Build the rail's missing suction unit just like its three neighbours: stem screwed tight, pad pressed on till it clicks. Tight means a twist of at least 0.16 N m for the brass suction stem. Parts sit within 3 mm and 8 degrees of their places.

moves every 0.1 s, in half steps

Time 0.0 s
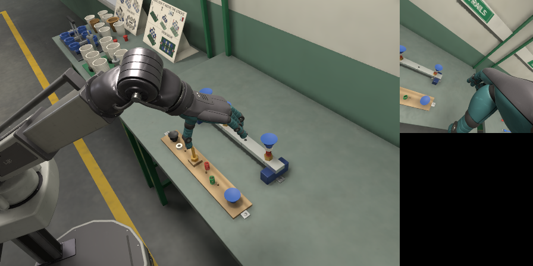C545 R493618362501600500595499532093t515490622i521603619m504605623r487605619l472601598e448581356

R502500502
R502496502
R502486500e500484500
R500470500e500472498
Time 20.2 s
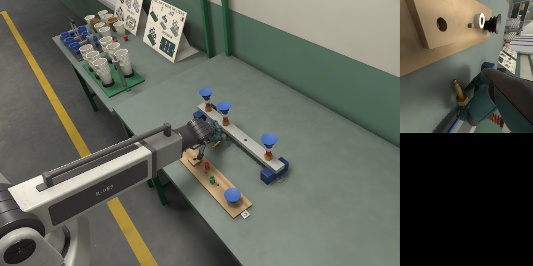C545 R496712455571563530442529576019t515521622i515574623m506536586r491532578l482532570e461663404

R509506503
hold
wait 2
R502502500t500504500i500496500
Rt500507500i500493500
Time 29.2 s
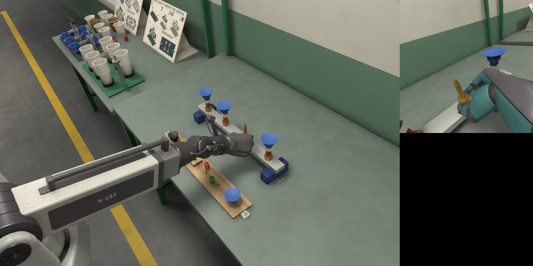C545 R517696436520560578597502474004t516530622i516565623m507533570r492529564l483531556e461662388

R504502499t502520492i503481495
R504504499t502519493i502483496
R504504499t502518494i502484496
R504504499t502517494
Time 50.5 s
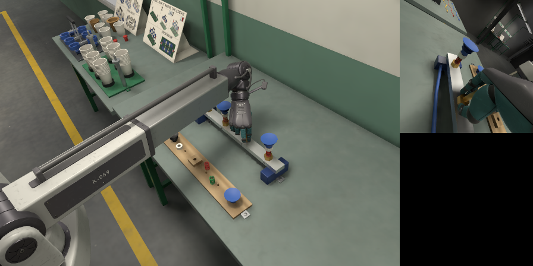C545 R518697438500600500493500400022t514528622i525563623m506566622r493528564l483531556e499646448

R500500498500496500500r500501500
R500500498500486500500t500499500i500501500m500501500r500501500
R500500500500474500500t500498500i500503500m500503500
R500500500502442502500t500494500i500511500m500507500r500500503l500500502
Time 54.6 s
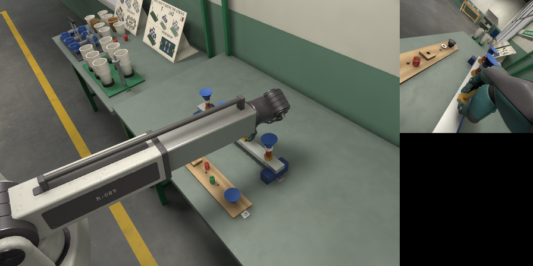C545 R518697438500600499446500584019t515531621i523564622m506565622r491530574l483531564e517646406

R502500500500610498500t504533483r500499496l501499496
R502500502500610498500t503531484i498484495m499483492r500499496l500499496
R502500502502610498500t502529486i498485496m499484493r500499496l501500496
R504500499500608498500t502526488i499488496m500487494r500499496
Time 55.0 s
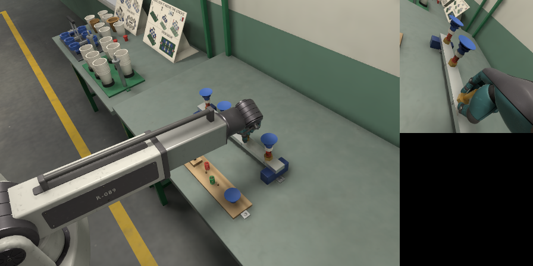C545 R517697438499600500526501597019t515530621i524564622m505564622r492529569l484531559e497645397

R504500499500610498500t502526489i498489497m500487495r500499496l500500498
R504502499499610496500t502525490i498489497m500488495r500500496l500500498
R504502499500606498500t502526489m499487495r500500496
R504502499498606498500
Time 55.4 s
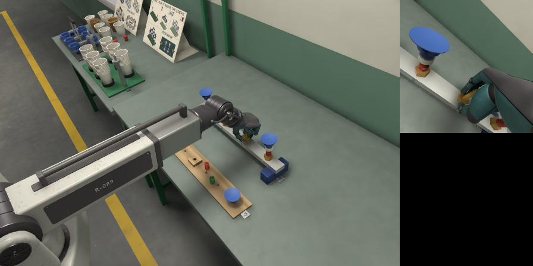C545 R517697438499600500588501547020t515530621i524564622m506565622r492528566l483531556e478645404

R506502499498608498500
R506500497498610498500
R506500497498612498500t502526489r500501497
R506502497496610501500
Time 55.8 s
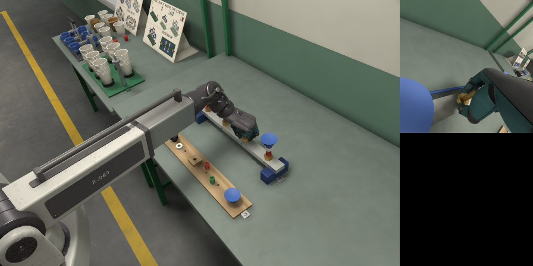C545 R517697438500600501594500467019t514529621i523563622m506564622r492529565l483531556e473645422

R503500495496610501500
R503500495496610501500
R503500495496612503500
R503500495498612502500i499491497m500488495
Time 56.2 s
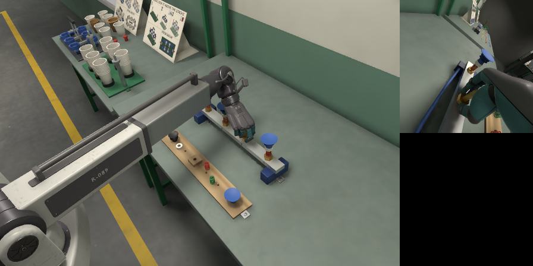C545 R518698438501600501539501408019t513529621i523563622m506564622r492529564l483531556e484645442

R501500496498610502500t503526490
R501500496497580505500i499492498
R501500496497538505500t504527489i498491498
Rt505528488m499486494
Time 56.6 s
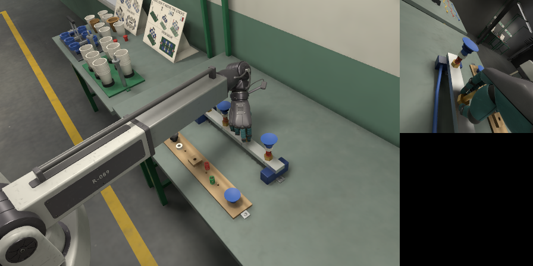C545 R518698438502600500493500400019t512529621i524562622m506565623r492529564l483531556e498646448

hold
R499500496501500504500t506526490m500487495
Rt503513496i499496499m500494498r500500499
R499500496501498504500t499500500i501500500m501500500r500500501l499500500
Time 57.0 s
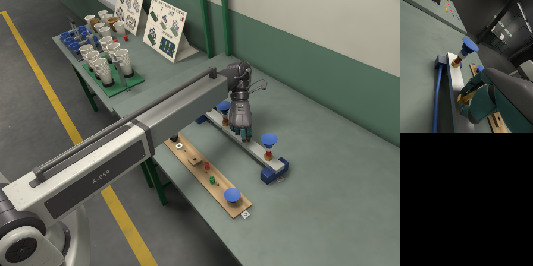C545 R518698438501600500493500400020t512529622i524563622m506565623r492529564l483531556e499646448

Rt500499500i500501500m500501500r499500500l500500499
R500500498500498502500r500500499l501500500
R500500498500490502500t500501500i500501500m500501500r500500499l501500500
R500500498500480502500t500500499i500502500m500502500
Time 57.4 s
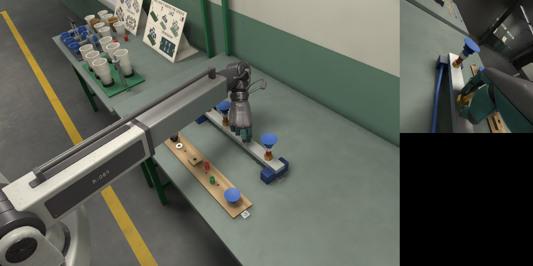C545 R518698438500600500499500400024t512526622i524564622m506566623r492529564l483531555e498646448

R500500498500452500500t500496499i500506500m500505500r500500501l500500502
R500500498500418500500t501494499i500508500m500506500r500500503l500500505
R500500498500396500500t503495500m500505500r499501509l499501511
R500500498500390500500t503498501l499500507
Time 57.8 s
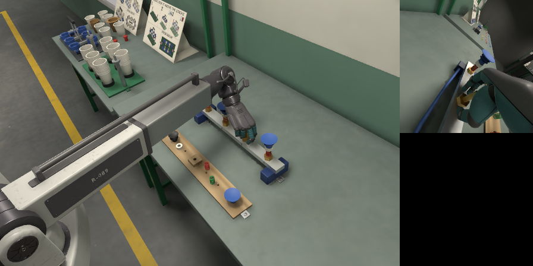C545 R518698438499600500558500418037t514521621i524572622m506572623r492529571l483531562e485646442

R500500498500388500500t502501501l500500507
R500500500502388500500i500501501r500501503l500500505
R500498498502388500500r500501503
R500498498502388500500r500501503
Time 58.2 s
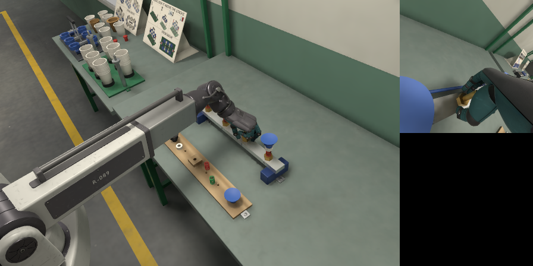C545 R518698438499600499599501489036t515522622i524573623m506573623r491531576l482531568e474645423

R502498498504390499500r500501502l500501502
R502498498504394501500l500501502
R502500498504396501500
R504500497504396501500l500501502
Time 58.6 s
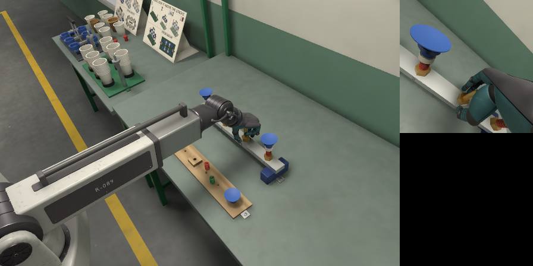C545 R517698438500600498577501564036t515522622i524573623m506573623r491531578l482532569e478645404

R504498497504396501500
R504496497504392501500
R504498497504390501500
R504498499505390503500
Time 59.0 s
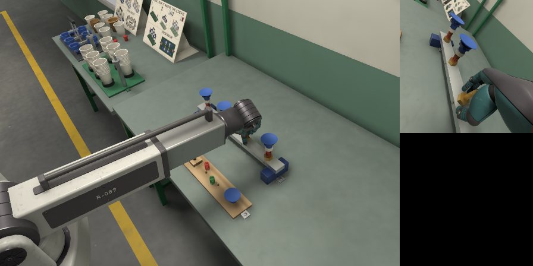C545 R518698438501600499506501600036t515522622i524573623m506573623r491532578l482532570e495645397

R504496499503390504500
R504496499503390504500
R504498499501388504500
R504498499501388504500
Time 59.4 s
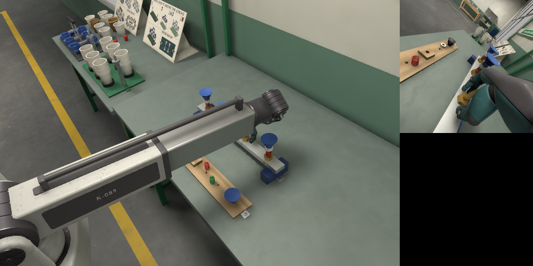C545 R518698438501600500430501572036t515522622i524573623m506573623r491532578l482532570e516646406

R504498499501390504500
R504498497500390502500
R502498500498410502500
R502498500498454502500
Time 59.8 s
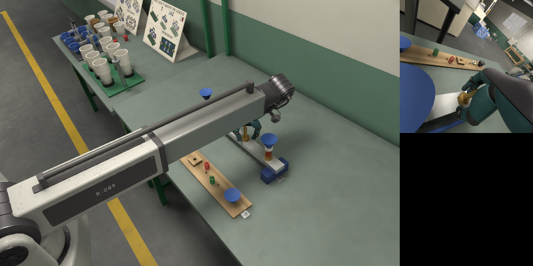C545 R518698438501600500400501510036t515522622i524573623m506573623r491532578l482532570e525646424

R500498500498486502500
hold
hold
Rt500504500i500493500m500497500
R502498498500502500500t500505500i500492500m500493500
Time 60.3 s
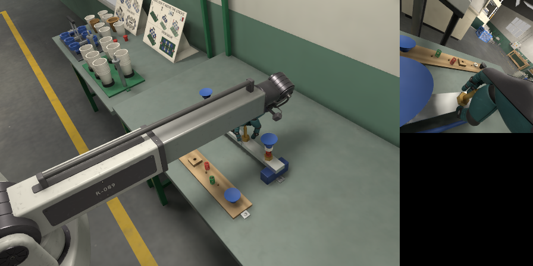C545 R518698438500600500400500507035t515523622i524572623m506572623r491532578l482532570e525646426

Rt500505500i500491499m500495500
R502498498500504500500t500505500m500495500
R502500498500514500500t500504500m501500500
R502500498500528500500t500504500i499499500m500501500
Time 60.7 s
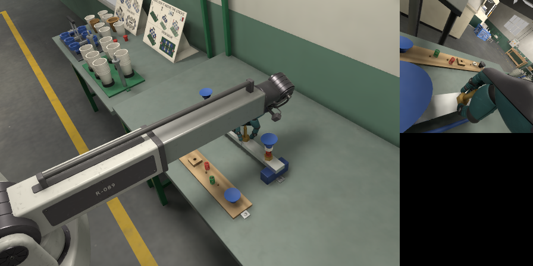C545 R518698438500600500401500511024t515528622i524566623m506568623r491532578l482532570e525646424

R502500498500562500500t501507498i499495499m500495498l501500500
R502500498500594500500t503521492i498487497m499486495r500499496l501500497
R500500498502606500500t506533484i497480494m499481493l502499496
R500500498502610500500t506532484i497480494m499483493r500499496
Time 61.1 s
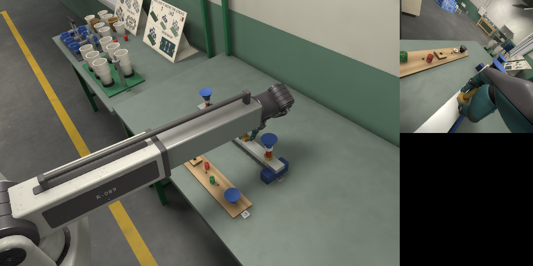C545 R518698438500600499426501567019t514531622i524565623m506565622r491531576l482532568e520646410

R500498498502612500500i497480494r500499496l502500496
R500498498500610498500t505529486i497481494m500486494r500499496l501499496
R500500500500610498500t505527488i496482495m500488495r500499496l501499496
R500500500502610498500t505523490i496486496m500490496r500499496l501499496
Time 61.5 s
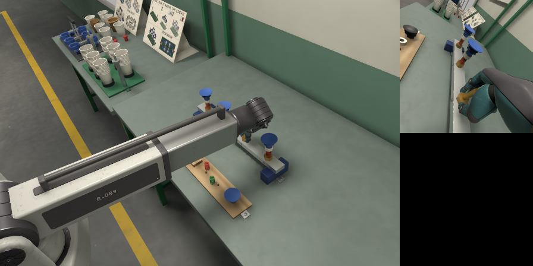C545 R518698438499600499501501600018t514531622i525564623m507564622r492530572l483530563e501645398

R500500498500610498500t505520492i497488497m499493497r500499496l501500496
R500500500500610498500t504516494i497490497m499494498r500499496
R502500500499608496500t503514495i498491498m500496499r500499496l500500498
R502500500497606496500t503515495i498489498r500500496l500501498
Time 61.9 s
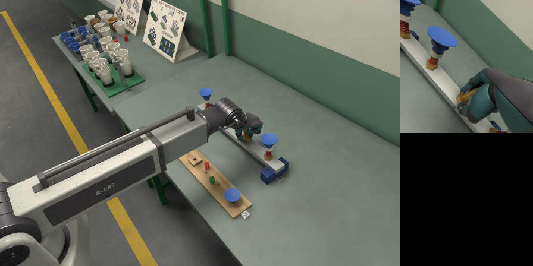C545 R518698438499600500574501567019t515530622i524565623m506564622r492529568l484530558e481645401

R502500502497608496500t503519493i498487497m500494498r500500496
R502500502497610496500t503521492i497486496m500492497
R502500500498610498500i497487497m500493498r500500497
R504500499498610498500t503520493m500494498
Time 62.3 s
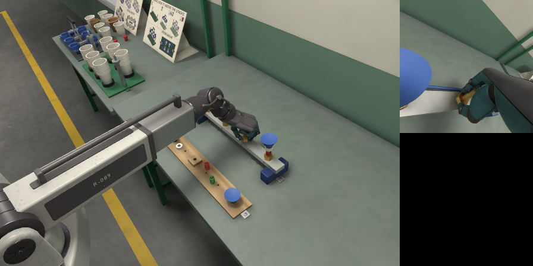C545 R517698438499600501600501492019t515530622i524564623m506563622r492529565l483531556e473645418

R504500499496612499500t503521492
R504500499496612499500t503520493i498489497m500495498
R504500499496610501500t504518494i498490498m500496499
R504500499498610500500t504517495i498491498m500497499
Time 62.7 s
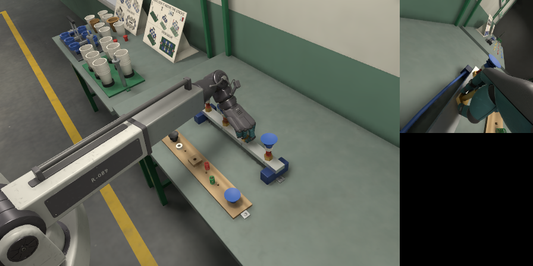C545 R517698438500600501561501420019t514529622i524563623m506563622r492529564l483531556e482646439

R504500499498610500500t504516495i499492498
R504500499496604503500t504516495m500498499
R504500499496568503500t504515495i499493498
R504498497498528502500
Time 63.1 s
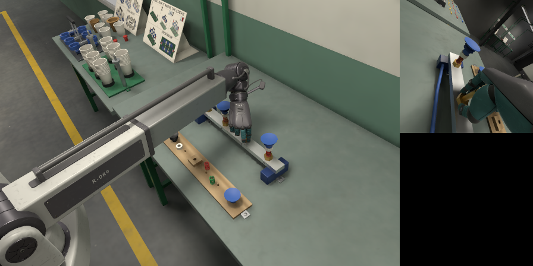C545 R518698438501600500495500400020t513529622i524563623m506564623r492529564l483531556e498646448

R504498497t506514496
Rt506516495i498492498m500496499
Rt505514496i498493499m500497499
Rt502505499i499497500m500499500r500500499
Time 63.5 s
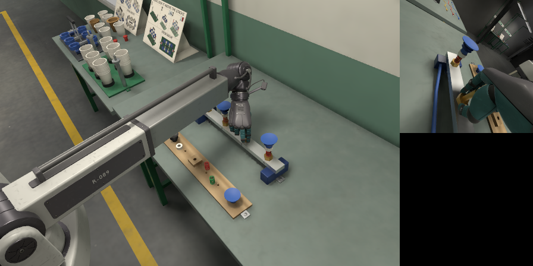C545 R518698438500600500492500400020t513529622i524564623m506564623r492529564l483531556e499646448

R504500497500498500500t499500500i501500500m500501500r500500501l501500500
R504500497500496500500t500499500r499500500l500500499
Ri500501500m500501500r500500499l499500500
Rt501500500i500502500m500501500r500500499l500500501
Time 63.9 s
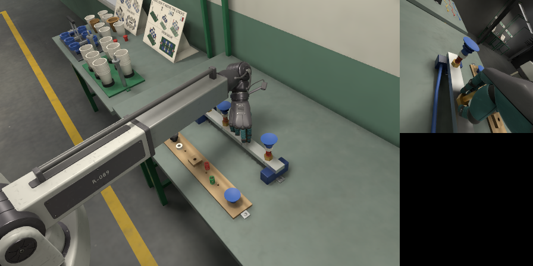C545 R518698438500600500494500400023t512526622i525564623m506565623r492528565l483531556e499646448

R502500500500492500500t501498500i500503500m500503500l500500501
R502500498500456500500t502494500i500508500m500507500r500500503l500500502
R500500498500418500500t503493499i500509500m501509499r500501506l500500508
R500500498500398500500t502496500i500507500m501506500l500499508
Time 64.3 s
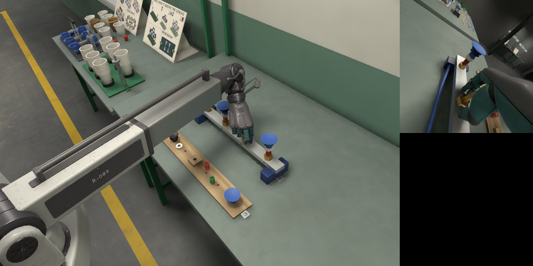C545 R518698438500600500526500403035t514522622i524571624m506572623r492529567l482531559e491646445

R500498498500394500500t501500500m500502500l500500506
R500498500502392500500i499500499m500499500r499502505l500500505
R500500500502392500500r499502505l500500505
R500500498502392498500m500499500
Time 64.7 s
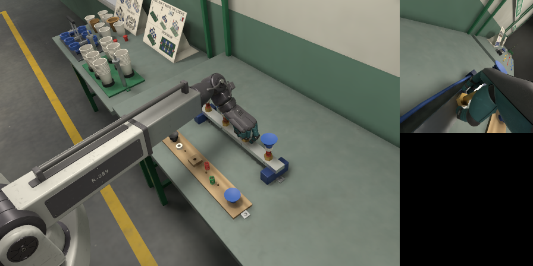C545 R518698438499600499588501452037t515521622i524574623m506574623r492531574l482531566e476646430

R500498498502394500500r500501503l500501502
R502498498502394500500r500500502l500501502
R502498498504392499500
R502498498504396501500l500501502
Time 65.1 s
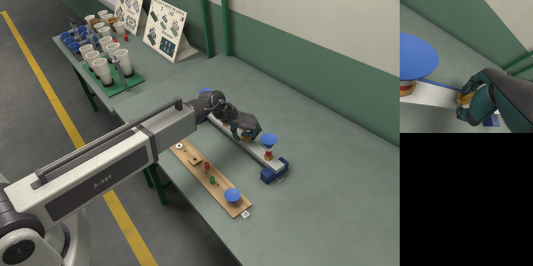C545 R518698438499600498595501530037t515522622i523573623m506573623r491531578l482531569e475645410

R502498498504398501500
R504498497504396501500
R504498497504394501500
R504498499504392501500
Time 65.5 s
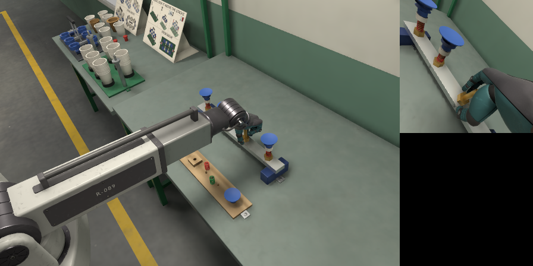C545 R517698438500600498546502589037t515522622i523573623m506573623r491531578l482532570e488645398

R504498499504394501500
R504498499505394503500
R502498500503394504500
R504496497501392504500
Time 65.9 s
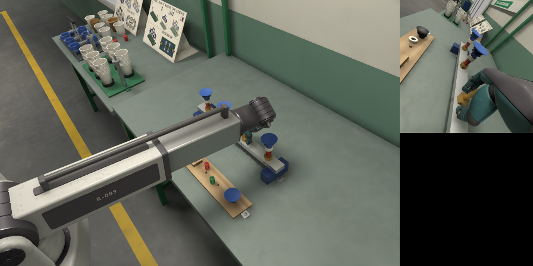C545 R518698438501600499468501595037t515522622i523573623m506573623r491531578l482532570e508646401

R504496497501392504500
R504498499500392502500
R502498500500396502500
R502498500499430504500
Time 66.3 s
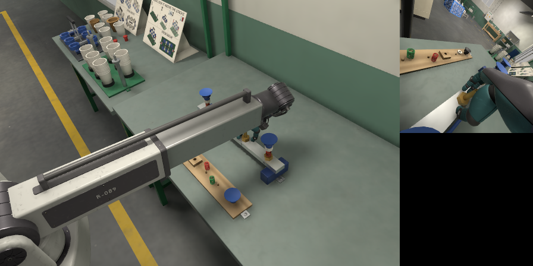C545 R518698438502600500410501543037t515522622i523573623m506573623r491531578l482532570e523646416

R502498500499472504500
hold
hold
Rt500501500i500499500m500499500
R500500500500502500500t500505500i500496500m500496500
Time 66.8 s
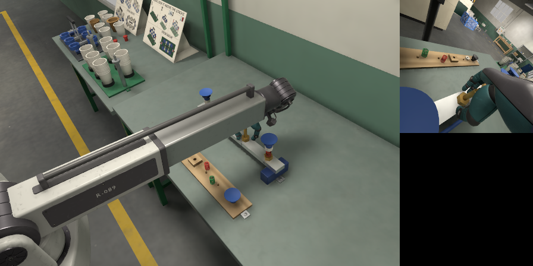C545 R518698438500600500405500532036t515522622i523573623m506573623r491531578l482532570e525646419

Rt500508500i500492500m500493500
R502498498500502500500t500505500m500495500
R502498498500502500500t500504500i500495500m500495500
R502500498500510500500t500504500i500498500m501500500
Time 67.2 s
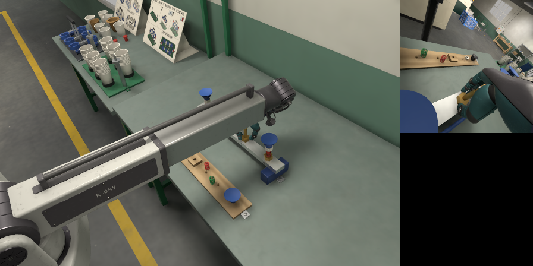C545 R518698438500600500406500533024t515528622i524567623m506568623r491531578l482532570e525646419

R502500498500546500500t500502500m500499500
R502500498500584500500t501512496i499493498m500493497r500499498l501500499
R500500498500604500500t503523490i498486496m499486494r500499496l501500497
R500500498502608498500t506533483i497480494m499483492l502499496
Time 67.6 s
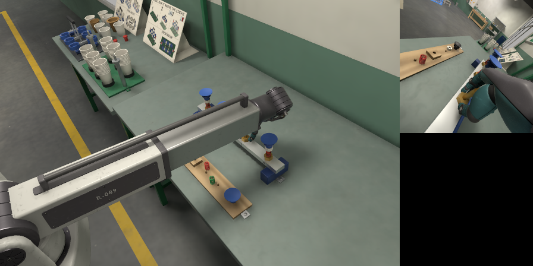C545 R518698438500600499436501577020t514530622i524565623m506565622r491531577l482532569e518646407

R500498498502608498500t506532484m499485494r500499496l502500496
R500498498500606498500t506534483i497480494m499485494r500499496l502500496
R500498500500606498500t506533484r500499496l501500496
R500498500502606498500t506530485i498481494m500487494r500499496l501499496
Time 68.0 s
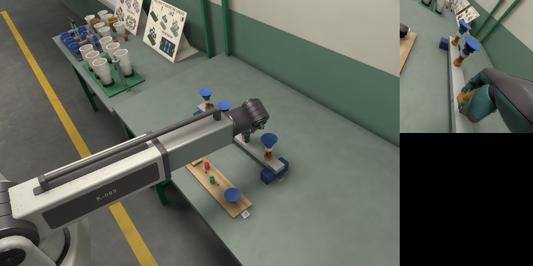C545 R518698438499600499511501599018t514531622i523565623m505563622r492530572l483531563e498646397

R502500500502608498500t505526488i499485496m501490496r500499496l500499496
R502500500500606498500t504521491i499487497m501493498r500499496l500500496
R500500500500606498500t503518493i499489497m500495498r500499496
R500500502497604496500t502515495i498491498m500496499r500500496l500501498
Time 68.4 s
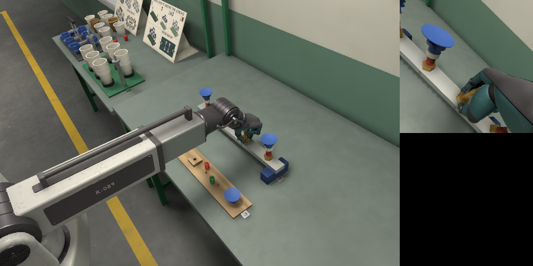C545 R518698437498600500579501561019t515531621i524565623m506564622r492528568l483531558e480645402

R502500502497604496500t502513496i498492498m500497499r500500496
R502500502498606498500t503514495i498491498
R504500501498606498500t503518493i498489497m500495498r500500497l501500500
R504500499497608496500t504521492i498488497m500493497
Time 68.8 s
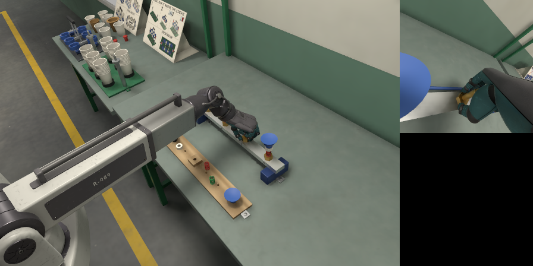C545 R517698438499600501599501486019t514529622i524564623m506564622r492528565l483531557e473645420

R504500499498606498500t505524490i498487497m500492497
R504498499498608500500t505527489i498486497m500492497
R504498499496608501500i498486496
R504500501496608501500t505525489i498487496
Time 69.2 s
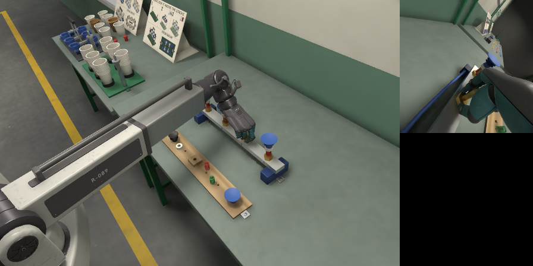C545 R517698438500600501558501419019t514529622i524563623m506563622r492528564l483531556e482646439

R506500499498606500500t505523491i498488497m499494498
R506498499498602500500t506521492i498489497m499495498
R506498499498566502500
R506498497498524502500t507520493i498489497
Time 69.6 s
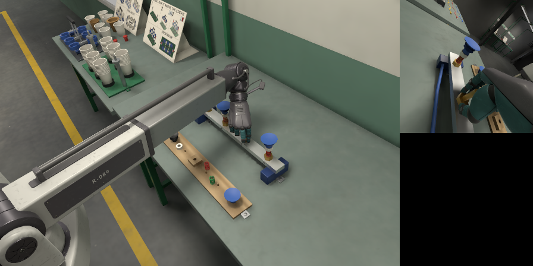C545 R517698438501600500495500400019t513530621i524564623m505564622r492528564l483531556e498646448

R504498497t507519493i498490497
hold
Rt505516495i499491498m500496499
Rt502506499i500496500m500499500r500500499
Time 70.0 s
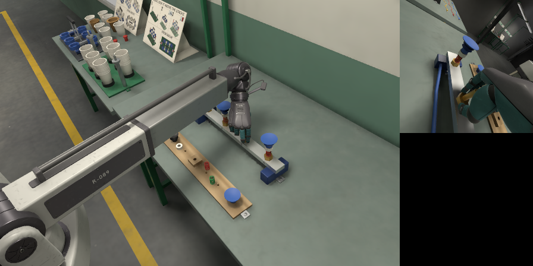C545 R517698438500600500493500400019t514530622i523564623m505563622r492528564l483531556e499646448

Rt499500500i501500500m500501500r500500501l499500500
R504498497500498500500t500499500r499500500l500500499
R504500497i500501500m500501500r500500499l501500500
R504500497500496500500t501500500i499501500m500501500r500500499l501500500
